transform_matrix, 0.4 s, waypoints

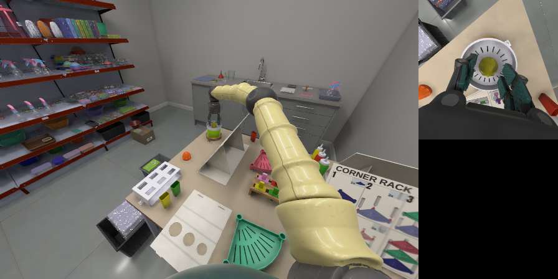R 1014 -428 133, 1 0 -100, -23 -97 0, 54. Base. Camera 134 -34 656, 76 -30 -58, -37 -93 0
matrix: 0.973 -0.233 0.007 1.014 -0.233 -0.973 0.001 -0.428 0.007 -0.003 -1.000 0.133; gripper: 0.054
base: 0.000 0.000 0.000

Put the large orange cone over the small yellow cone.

matrix: 0.973 -0.232 0.007 0.981 -0.232 -0.973 0.003 -0.376 0.006 -0.004 -1.000 0.178; gripper: 0.087
